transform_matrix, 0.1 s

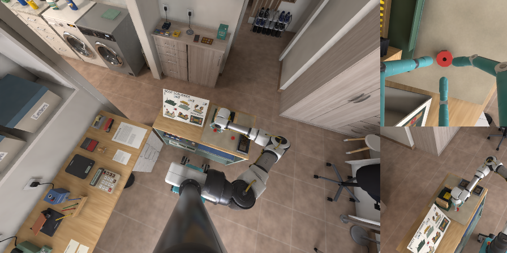R 495 -73 86, 2 -1 -100, -97 22 -2, 35, tips 0 -27 198, 20 11 198, -19 11 198. Base. Camera 30 12 1185, 34 13 -93, 34 -94 0
matrix: -0.222 -0.975 0.022 0.495 -0.975 0.222 -0.005 -0.073 0.000 -0.022 -1.000 0.086; gripper: 0.035; thumb: 0.000 -0.027 0.198; index: 0.020 0.011 0.198; middle: -0.019 0.011 0.198
base: 0.000 0.000 0.000

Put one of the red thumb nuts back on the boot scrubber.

matrix: -0.188 -0.982 0.001 0.492 -0.982 0.188 -0.006 -0.074 0.005 -0.002 -1.000 0.082; gripper: 0.050; thumb: 0.000 -0.032 0.199; index: 0.027 0.016 0.200; middle: -0.027 0.016 0.200
